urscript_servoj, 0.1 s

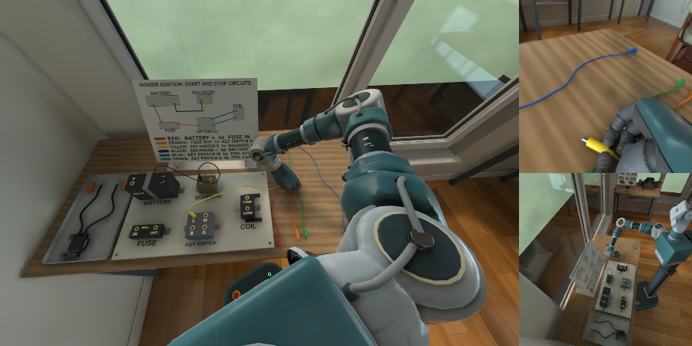R joints 76 48 -119 91 -94 94 50, 374 -344 -4, 5 -44 -90, -99 -10 -1, 0, tips 18 35 104, 19 56 108, 7 43 71, -10 40 63, -21 39 57. Torso joints 758. Base. Head -29 57. Camera 114 -37 646, 47 -26 -84, -48 -88 0
servoj([1.3200, 0.8447, -2.0698, 1.5865, -1.6393, 1.6490, 0.8703])
rq_move(255)
set_thumb([0.018, 0.035, 0.104])
set_index([0.019, 0.056, 0.108])
set_middle([0.007, 0.043, 0.071])
set_ring([-0.010, 0.040, 0.063])
set_little([-0.021, 0.039, 0.057])
set_torso([0.758])
set_base([0.000, 0.000, 0.0000])
set_head([-0.4993, 1.0011])

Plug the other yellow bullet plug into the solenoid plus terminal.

servoj([1.3177, 0.8446, -2.0708, 1.5847, -1.6391, 1.6476, 0.8705])
set_thumb([0.018, 0.039, 0.103])
set_index([0.020, 0.051, 0.104])
set_middle([0.007, 0.043, 0.069])
set_ring([-0.010, 0.040, 0.061])
set_little([-0.020, 0.040, 0.055])
set_head([-0.4975, 1.0004])
